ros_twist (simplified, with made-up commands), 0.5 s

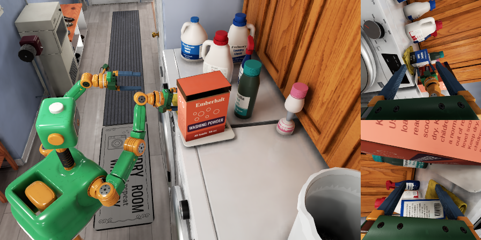R 571 -219 1454, 75 -62 -24, -22 10 -97, 80. L 502 34 1484, 66 -74 -9, -6 -18 98, 80. Camera -193 -738 2240, 56 43 -70, 60 -80 -1

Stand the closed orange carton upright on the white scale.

right_twist: {linear: {x: 0.011, y: -0.010, z: -0.002}, angular: {x: 0.00, y: 0.01, z: 0.00}}
right_gripper: {position: 0.080}
left_twist: {linear: {x: -0.001, y: -0.001, z: 0.000}, angular: {x: 0.00, y: 0.00, z: 0.00}}
left_gripper: {position: 0.080}
